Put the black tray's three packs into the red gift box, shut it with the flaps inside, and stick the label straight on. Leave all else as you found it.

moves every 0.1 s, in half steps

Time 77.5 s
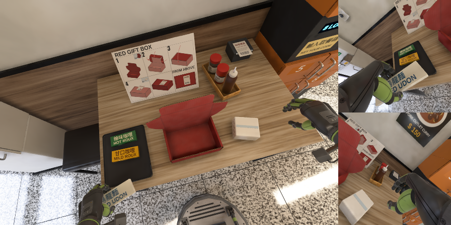C564 R592636305492594533479466592032t515523625i521570625m504570625r488570622l472572609e663603219 L427651241500600500551500414047t514485624i521424625m504423625r488423622l473428609e410573155

L490508501502492501500e472590481
L496510502502494501500e476598486
L497510501500496500500e484600492
L493506496500494500500e491602489
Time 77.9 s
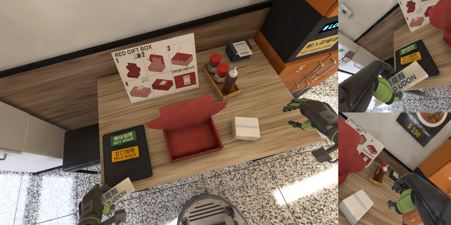C564 R592636305492594533479466592032t515523625i521570625m504570625r488570622l472572609e663603219 L426654241500600500555500416047t514485624i521424625m504423625r488423622l473428609e405594152

L493502496e499594490
L502502501t501477496r500504499e502584501
L507508504e502554508
L507510507500498500500e499524512
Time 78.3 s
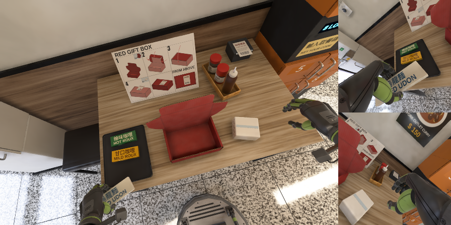C564 R592636305492594533479466592032t515523625i521570625m504570625r488570622l472572609e663603219 L426656241500600500556500417047t514485624i521424625m504423625r488424622l473428609e405611151

L509516508499496502500e500516522
L516520513e499524526
L525522517e502534533
L538526523501502498500e505542542
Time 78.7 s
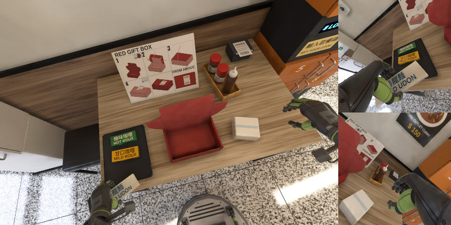C564 R592636305492594533479466592032t515523625i521570625m504570625r488570622l472572609e663603219 L430661244500600500558500418047t515485624i521424625m504423625r488424621l473428609e405616157

L551524532501506498500e508544556
L565522539500510500500e511546570
L576514544500516500500e517544579
L585506545500520500500e519534583
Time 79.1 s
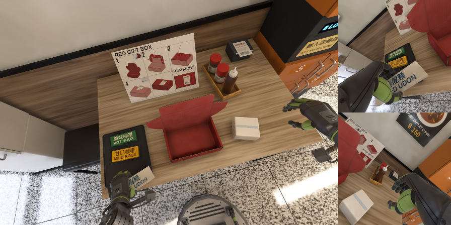C564 R592636305492594533479466592032t515523625i521570625m504570625r488570622l472572609e663603219 L445666253500600500550499413047t515485624i521424625m504423625r488424621l473428609e407626171

L586498541502522501500e523526580
L582490536502522501500e524516576
L575486528501522498500e524512564
L570484525501522498500e523504559
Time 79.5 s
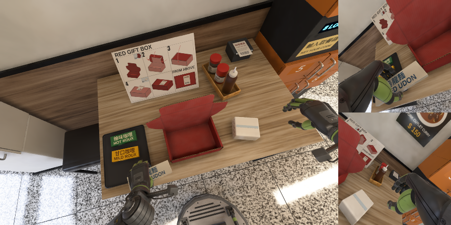C564 R592636305492594533479466592032t515523625i521570625m504570625r488570622l472572609e663603219 L462664261500600500535500406047t515485624i521424625m504423625r488424621l473428609e413630188

L560482518500520500500e519498551
L548482515500516500500e517496543
L537486510501514498500e514498529
R499496497 L526488505501510498500e509498518
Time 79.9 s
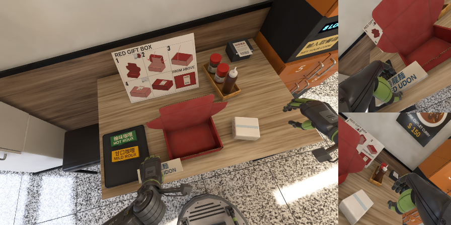C564 R592636305492594533479466592032t515523625i521570625m504570625r488570622l472572609e663603219 L472662265500600500524500403047t515485624i521424625m504423625r488424621l473428609e416630197

L513492502e504494512
Le501498506
hold
hold
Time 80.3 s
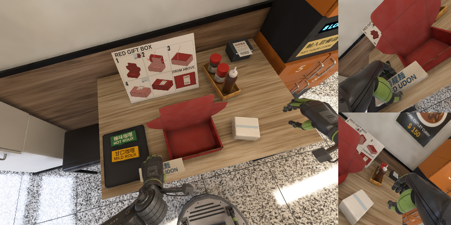C564 R592636305492594533479466592032t515523625i521570625m504570625r488570622l472572609e663603219 L473661265500600500523500403047t515485624i521424625m504423625r488424621l473428609e417630199

L503498499
L519502518
L537508539
L556514559
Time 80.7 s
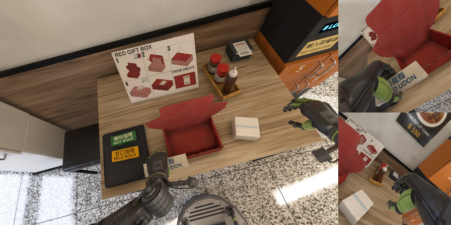C564 R592636305492594533479466592032t515523625i521570625m504570625r488570622l472572609e663603219 L478663271500600500523499403047t515485624i521424625m504423625r488424621l473428609e421631204

L569516573
L578516578502502501500
L578516578
L576518577e582500565
